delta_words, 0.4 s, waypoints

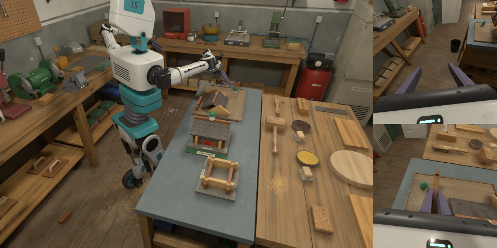R 321 769 1601, 64 74 -18, -28 0 -96, 15. L -220 675 2061, 77 62 13, 16 0 -99, 89. Base. Camera 881, 0 59 81, 100 -1 0

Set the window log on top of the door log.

R up 159 near 1 tipaway 0 close 15 L right 0 B500500500
